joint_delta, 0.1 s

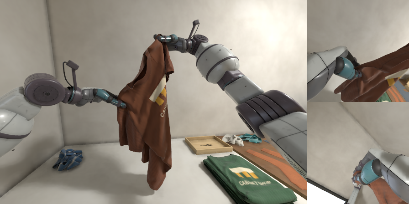R joints 136 25 -43 49 139 -92 41, 743 -101 775, -72 68 -18, 69 73 0, 0, tips 21 46 153, 31 61 155, 5 59 153. L joints 104 47 -38 115 72 -62 88, 745 64 488, 12 -89 -44, -99 -10 -6, 0, tips 21 -50 154, 31 -66 156, 6 -64 154. Torso joints 355. Base. Head -8 8. Camera 251 -13 565, 98 -14 -14, -14 -99 0

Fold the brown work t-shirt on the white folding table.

R497519497521483529513500t506536484i496476488m502490494 L530502494487494468487500t505462482i498527488m501510495 B500500500 E500500
